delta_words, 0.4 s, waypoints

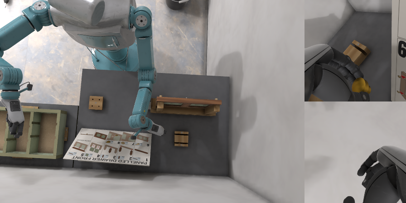R -553 975 -3, -45 51 -73, 60 -43 -67, 29, tips 16 17 107, 16 77 108, 6 44 74. L 32 1387 -3, 1 100 -3, -96 2 28, 23, tips 15 -27 124, 24 -65 125, 7 -65 126. Base. Camera 2244, 0 99 12, 100 0 0

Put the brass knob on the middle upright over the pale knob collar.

R right 0 open 1t499499500i500501500m500500499 L left 25 up 102 away 10 tipnear 19 ccw 2 tipright 3 close 14t501487497i499505499m499508497 B500500500
